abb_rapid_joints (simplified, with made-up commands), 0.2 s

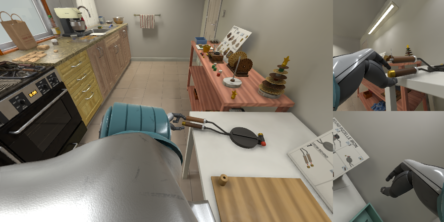R joints 51 24 -8 111 30 -80 8, 624 -241 290, 49 11 -87, 84 19 50, 12, tips 15 28 124, 15 67 126, 6 44 74. L joints -8 4 72 84 119 -54 -67, 283 603 26, 91 -2 -42, -34 -62 -71, 19, tips 16 -22 124, 15 -70 125, 7 -44 67. Torso joints 276. Base. Head 80 39. Camera 96 84 543, 14 77 -62, 98 -18 0
T_ROB_R: MoveAbsJ [50.9,24.2,-7.8,111.1,30.2,-79.7,8.4], v10, fine, tool0;
T_ROB_R: g_MoveTo 12.2;
T_ROB_R: Set_thumb [14.9,28.1,124.1];
T_ROB_R: Set_index [15.0,67.1,126.0];
T_ROB_R: Set_middle [6.1,43.5,74.1];
T_ROB_L: MoveAbsJ [-7.8,4.1,72.2,84.1,118.8,-53.7,-67.4], v10, fine, tool0;
T_ROB_L: g_MoveTo 19.4;
T_ROB_L: Set_thumb [15.7,-22.4,124.1];
T_ROB_L: Set_index [15.3,-70.0,125.3];
T_ROB_L: Set_middle [6.5,-43.7,66.5];
Set_torso [276.0];
Set_base [0.0,0.0,0.0];
Set_head [79.6,38.6];

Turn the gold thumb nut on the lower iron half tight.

T_ROB_R: g_MoveTo 12.3;
T_ROB_R: Set_thumb [14.9,28.0,124.8];
T_ROB_R: Set_index [15.6,66.8,126.0];
T_ROB_R: Set_middle [6.0,43.9,74.0];
T_ROB_L: MoveAbsJ [-19.1,8.3,63.3,93.3,108.0,-40.0,-36.2], v300, fine, tool0;
T_ROB_L: g_MoveTo 20.4;
T_ROB_L: Set_thumb [15.3,-22.5,124.1];
T_ROB_L: Set_index [15.3,-70.9,125.3];
T_ROB_L: Set_middle [6.5,-43.5,72.7];
Set_base [0.2,-0.1,0.0];
Set_head [79.6,38.7];
